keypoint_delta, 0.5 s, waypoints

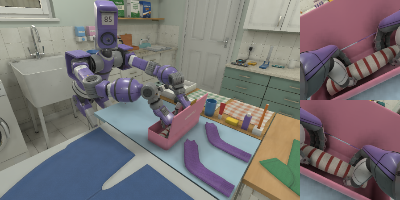R 102 505 695, 5 97 22, 76 11 -65, 32, tips 15 24 124, 21 70 126, 4 71 126, -12 71 122. L 178 504 782, -21 97 -8, -75 -11 65, 31, tips 15 -24 125, 21 -70 125, 4 -69 125, -13 -70 122. Base. Camera 542, 1 45 89, 100 -3 0

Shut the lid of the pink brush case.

R487437512533510473527494479t500499500i500499500m500499500r500500500 L486437510531510473525494479t500500499m500500500r500500500 B499500500
